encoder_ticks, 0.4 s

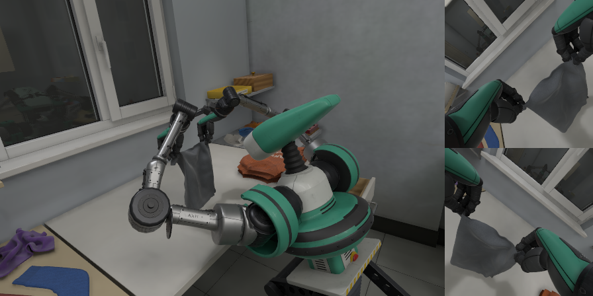R joints 135 22 -68 94 81 -94 60, 528 36 1082, 5 10 -99, 97 25 8, 0, tips 15 48 122, 21 56 126, 4 51 124, -12 48 122, -28 50 109. L joints 144 58 -75 111 89 -100 52, 504 202 1086, 8 1 -100, -100 0 -8, 0, tips 15 -52 120, 23 -57 125, 5 -50 123, -13 -50 122, -28 -52 110. Torso joints 88. Base. Camera -306 691 1442, 70 -62 -35, -69 -72 -9
3586,2298,1274,3119,2974,976,2733,0,15,48,122,21,56,126,4,51,124,-12,48,122,-28,50,109,3692,2708,1199,3310,3061,911,2641,0,15,-52,120,23,-57,125,5,-50,123,-13,-50,122,-28,-52,110,88,0,0,2048

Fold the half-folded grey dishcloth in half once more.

3586,2298,1274,3119,2974,976,2733,0,19,67,111,20,38,119,4,46,122,-12,48,122,-28,50,109,3691,2719,1203,3312,3062,909,2632,0,16,-51,121,21,-50,123,5,-50,124,-13,-49,122,-28,-52,110,88,0,0,2048
